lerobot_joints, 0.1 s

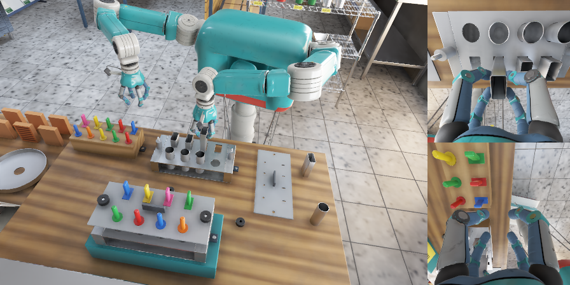R joints 74 88 -63 124 102 -88 -93, 369 -342 185, 0 0 -100, -84 54 0, 46, tips 0 -30 123, 30 0 123, 0 30 123, -30 0 123. L joints 105 17 -87 89 -78 76 58, 379 -58 135, 1 0 -100, 84 -54 1, 30, tips 0 22 121, 22 0 121, 0 -22 122, -22 0 122. Torso joints 412. Camera 1059 209 810, -67 -23 -70, -36 93 5
{"right_j1.pos": 74.4, "right_j2.pos": 88.0, "right_j3.pos": -62.8, "right_j4.pos": 124.4, "right_j5.pos": 101.6, "right_j6.pos": -88.3, "right_j7.pos": -93.3, "right_grip.pos": 37, "right_thumb_x.pos": 0.0, "right_thumb_y.pos": -29.5, "right_thumb_z.pos": 122.8, "right_index_x.pos": 29.5, "right_index_y.pos": 0.0, "right_index_z.pos": 122.9, "right_middle_x.pos": 0.0, "right_middle_y.pos": 30.1, "right_middle_z.pos": 123.0, "right_ring_x.pos": -30.3, "right_ring_y.pos": 0.0, "right_ring_z.pos": 122.9, "left_j1.pos": 105.1, "left_j2.pos": 17.1, "left_j3.pos": -86.8, "left_j4.pos": 89.3, "left_j5.pos": -77.7, "left_j6.pos": 76.3, "left_j7.pos": 58.3, "left_grip.pos": 24, "left_thumb_x.pos": 0.0, "left_thumb_y.pos": 21.6, "left_thumb_z.pos": 121.4, "left_index_x.pos": 22.0, "left_index_y.pos": 0.0, "left_index_z.pos": 121.3, "left_middle_x.pos": 0.0, "left_middle_y.pos": -21.8, "left_middle_z.pos": 121.8, "left_ring_x.pos": -22.3, "left_ring_y.pos": 0.0, "left_ring_z.pos": 121.6, "t1.pos": 411.9}

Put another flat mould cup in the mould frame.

{"right_j1.pos": 74.4, "right_j2.pos": 87.9, "right_j3.pos": -62.8, "right_j4.pos": 124.4, "right_j5.pos": 101.6, "right_j6.pos": -88.3, "right_j7.pos": -93.3, "right_grip.pos": 37, "right_thumb_x.pos": 0.0, "right_thumb_y.pos": -29.8, "right_thumb_z.pos": 122.9, "right_index_x.pos": 29.9, "right_index_y.pos": 0.0, "right_index_z.pos": 123.0, "right_middle_x.pos": 0.0, "right_middle_y.pos": 29.8, "right_middle_z.pos": 123.0, "right_ring_x.pos": -30.4, "right_ring_y.pos": 0.0, "right_ring_z.pos": 122.9, "left_j1.pos": 103.7, "left_j2.pos": 16.4, "left_j3.pos": -88.0, "left_j4.pos": 88.9, "left_j5.pos": -79.0, "left_j6.pos": 75.1, "left_j7.pos": 58.4, "left_grip.pos": 12, "left_thumb_x.pos": 0.0, "left_thumb_y.pos": -0.4, "left_thumb_z.pos": 108.5, "left_index_x.pos": -11.0, "left_index_y.pos": 0.0, "left_index_z.pos": 99.3, "left_middle_x.pos": 0.0, "left_middle_y.pos": 12.2, "left_middle_z.pos": 98.8, "left_ring_x.pos": 10.7, "left_ring_y.pos": 0.0, "left_ring_z.pos": 99.6, "t1.pos": 411.9}
